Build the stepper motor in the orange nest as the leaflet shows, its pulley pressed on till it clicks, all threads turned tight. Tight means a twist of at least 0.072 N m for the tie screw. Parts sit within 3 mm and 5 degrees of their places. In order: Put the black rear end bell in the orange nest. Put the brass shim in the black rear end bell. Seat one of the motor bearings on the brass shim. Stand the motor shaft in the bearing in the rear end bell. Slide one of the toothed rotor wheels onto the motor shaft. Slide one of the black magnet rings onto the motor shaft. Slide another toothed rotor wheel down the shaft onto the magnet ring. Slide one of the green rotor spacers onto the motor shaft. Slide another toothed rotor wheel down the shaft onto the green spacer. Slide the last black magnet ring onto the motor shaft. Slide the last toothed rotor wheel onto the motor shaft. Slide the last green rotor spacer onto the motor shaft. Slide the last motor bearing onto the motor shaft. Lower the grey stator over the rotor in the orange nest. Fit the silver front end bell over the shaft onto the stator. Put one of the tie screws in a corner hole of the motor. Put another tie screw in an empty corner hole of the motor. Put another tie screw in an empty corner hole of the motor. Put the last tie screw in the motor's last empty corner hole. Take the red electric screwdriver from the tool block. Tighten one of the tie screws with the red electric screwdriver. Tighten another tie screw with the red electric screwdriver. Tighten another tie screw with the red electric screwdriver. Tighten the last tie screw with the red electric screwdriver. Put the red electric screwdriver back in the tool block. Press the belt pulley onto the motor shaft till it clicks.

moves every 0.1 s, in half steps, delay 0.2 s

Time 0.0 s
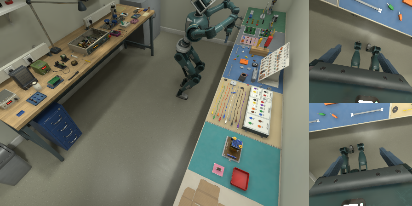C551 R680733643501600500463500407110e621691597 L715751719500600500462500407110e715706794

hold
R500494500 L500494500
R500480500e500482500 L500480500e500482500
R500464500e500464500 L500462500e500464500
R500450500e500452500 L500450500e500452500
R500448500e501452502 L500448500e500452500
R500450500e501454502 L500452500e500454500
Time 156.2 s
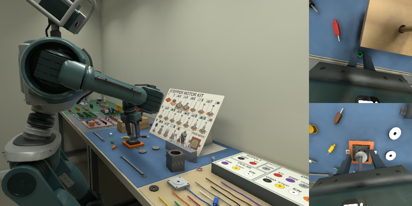C509 R475582506512598513573500432056e496525429 L476594597509598485415500447017e402514590

R500452500 L500462500
R501418498 L500432500
R507390498 L498406499
R511374496 L498386496
R515370494e514430501 L496378492
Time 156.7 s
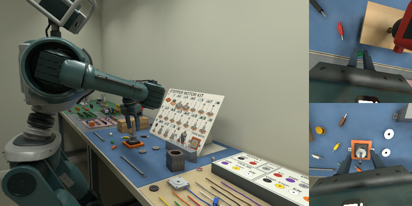C509 R475570506512598513573500432056e497521429 L476584597509598485415500447017e400511591

R519366492e512426501 L494374488
R525370486e512406491 L491374486
R536374479e510394477 L487376478e494484501
R546378472499502502500e505392464 L482378471e488474499
R558386463498506503500e499398454 L473386460e486472502
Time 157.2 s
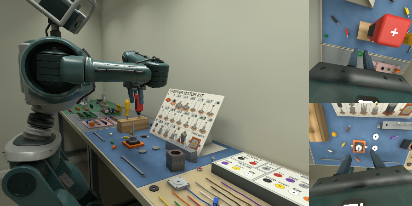C509 R479539504512598513574500432056e501502429 L475555595510599486415500447017e395503592

R573396457498510503500e497414448 L465394446e480474500
R587416448498516503500e495430441 L453416427497500500500
R599440439496518505500e496452439 L443444412
R606466432495518504500e501482443 L436482402
R609486425495516504500e503500442 L440512394
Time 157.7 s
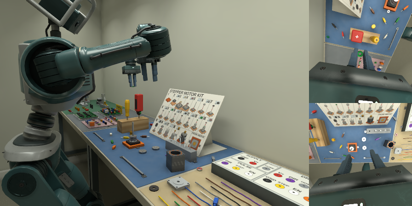C509 R498510492510599511568501426056e501478416 L465526580510599486416501447017e390497592

R605502417495516504500e498492436 L454534388
R591506403496518505500e495492426 L474544382
R563506387496520505500e492502414 L494548378
R531508373496520505500 L514546378
R496506369496518505500e474502388 L530544380
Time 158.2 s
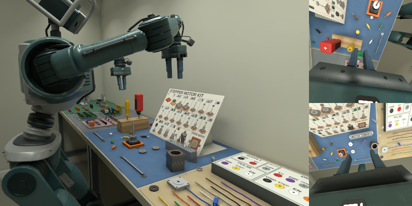C509 R524507470507600506555501417056e501475400 L453530553510599486416501446017e382497591

R466506372496516505500e461494383 L539544382
R447510377496516505500 L547542385
R437524385496516505500 L552542389
R436542389496518505500 L559540392e637518455
R439562399498518506500 L556542399
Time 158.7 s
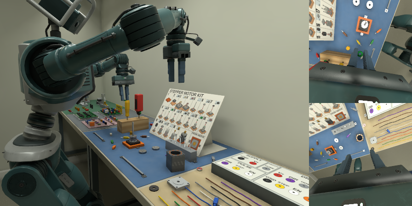C509 R518510437504600502542501409056e493476371 L462542523509599486415500447017e409501591

R445584413498514506500 L547550421
R453602427496510505500 L533556447
R463614442498506503500 L515548476
R471622456 L505532494
R477628465
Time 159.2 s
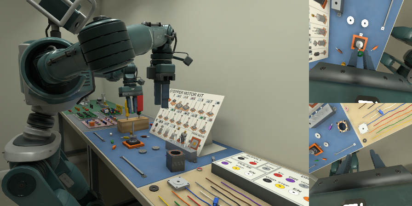C509 R505530414500600500530500405056e478488347 L474554502509599486415500447017e436507579

R482630474
R489632482
R492628487
R494614491e506518505
R495592496
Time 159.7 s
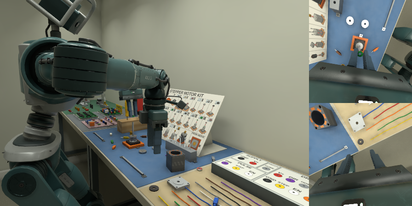C509 R501564407500600500530500404056e469499339 L474557502510598486416501447017e437509578

R498566499
R500542500
R500520500
hold
hold
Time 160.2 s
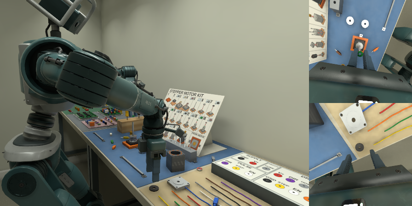C509 R500583406500600500529500404056e471503341 L474557502510598486415501447017e437509578

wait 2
L500516500
L500530500
L499536502
L499530502
L500528500
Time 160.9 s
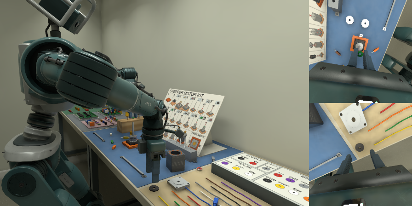C509 R500583406500600500529500404056e471503341 L474560502510598486415500447017e436511578

L500532500
L500546500
L500560500
L500564500
L499560502
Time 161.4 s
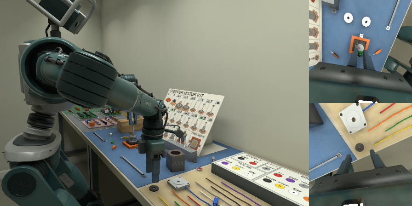C509 R500583406500600500529500404056e471503341 L474569502510598485416500446017e435515578

L499542502
L500524500
L500510500
hold
hold
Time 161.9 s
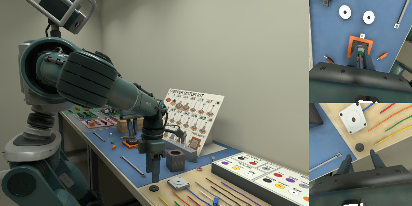C509 R500583406500600500529500404056e471503341 L474581502510598485416500446017e434522577

L499502502500500503540
L499502502500500503540
L500502500500500500539
hold
hold
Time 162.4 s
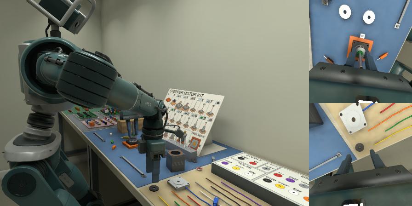C509 R500583406500600500529500404056e471503341 L474581502509598485416500446030e434522577

hold
hold
hold
L500492500
L500476500e506482502
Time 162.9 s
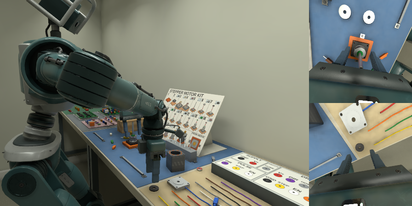C509 R500583406500600500529500404056e471503341 L474582502510598485416500446060e434522577

L504448498
L509418494
L523412490502488504500
L542434484505464506500
L565472477508444509500
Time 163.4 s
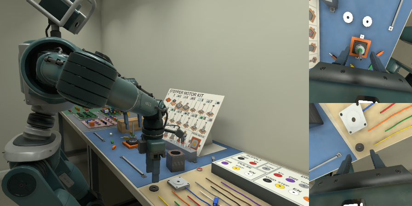C509 R500583406500600500529500404056e471503341 L475572502510598485416500446060e436516577

L584508468510430513500
L591530463509424514500
L585540464509422514500e563510420
L568552473506438512500
L546568482504466505500
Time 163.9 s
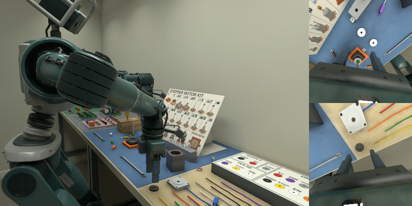C509 R500583406500600500529500404056e471503341 L492566495505600496451499413060e452514563

L523572492
L510556497
L503532500
hold
hold
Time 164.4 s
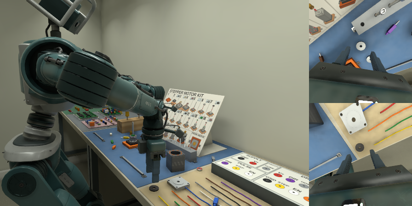C509 R500583406500600500529500404056e471503341 L502581491500600500478500402060e458520551

hold
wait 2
L500514500500500500489
L498530499
L497546498
L497550498
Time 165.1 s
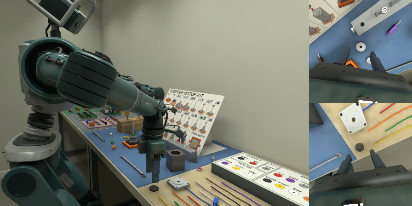C509 R500583406500600500529500404056e471503341 L502582491500600500478500402059e458522551

L498544499
L499528502
L500512500
hold
hold
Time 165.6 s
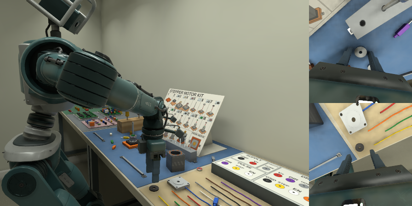C509 R500583406500600500529500404056e471503341 L502594490500600500478500402049e457527550

L500500500500500500483
hold
hold
hold
L500498500
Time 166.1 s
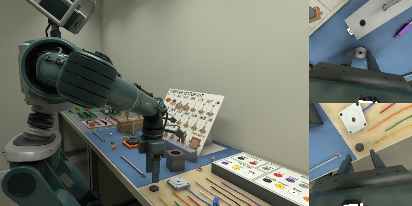C509 R500583406500600500529500404056e471503341 L502594490500600500478500402036e457527550

L500488500
L500472500
L496442502
L485416506500498500500e502458524
L465400516500482500500e493452540
L446398525499468502500e480456553
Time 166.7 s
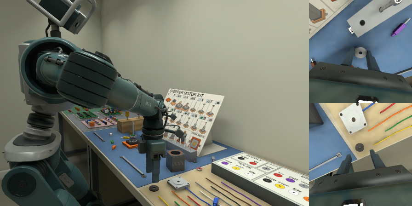C509 R500583406500600500529500404056e471503341 L502588491500600500478500402036e457525551

R500500500 L433400529499462502500
L427404533499460502500
L426404535500460503500
L427408533500462503500
L436434529500466503500
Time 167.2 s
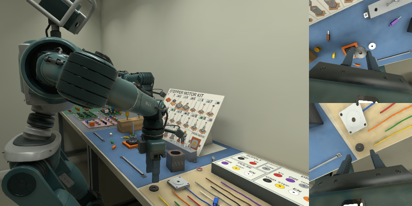C509 R500583406500600500529500404056e471503341 L488563497501600500503500400036e452514563

L446464525500472500500
L469496514500482500500
L488516506
L497518500
L500508500
